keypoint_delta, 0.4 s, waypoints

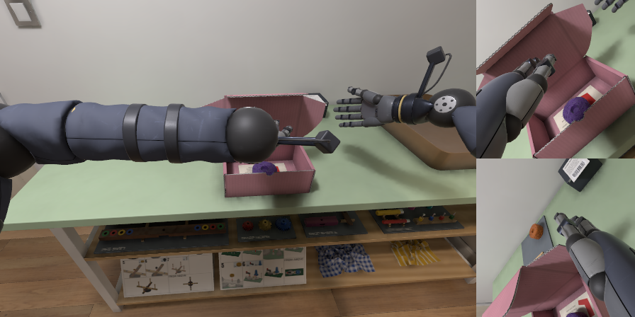R 244 240 559, -96 11 26, 28 44 85, 29, tips 55 104 75, 27 143 97, 5 153 103, -17 145 97, -40 121 88. L 66 310 409, 10 95 28, -15 29 -94, 26, tips 55 -104 74, 27 -144 97, 4 -145 110, -17 -136 107, -39 -121 88. Base. Head -3 36. Camera 1267, 0 59 80, 100 0 0

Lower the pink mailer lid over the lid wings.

R500500500499498496501502504t500500500i500500500m500500500r500500500l499502497 L464469459525498488519498498t501500500i500500500m500492492r500492492l499498498 B500500500
